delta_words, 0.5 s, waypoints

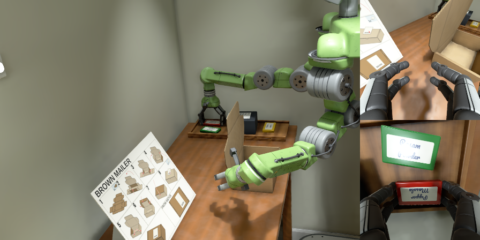R 74 833 1951, 0 100 0, -93 0 37, 90, tips 18 -55 147, 18 51 147, -18 51 147, -18 -54 147. L 85 744 1218, -27 57 77, 94 0 33, 45, tips 19 31 146, 18 -31 146, -18 -31 146, -18 31 147. Base. Camera 1638, -4 38 92, 99 12 0

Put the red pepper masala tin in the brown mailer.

R left 1 up 27 tipaway 0 close 15t500514500i500478499m500478499r500523500 L away 1 tipaway 0 open 1t500500500i500500500m500499500r500500500 B500500500
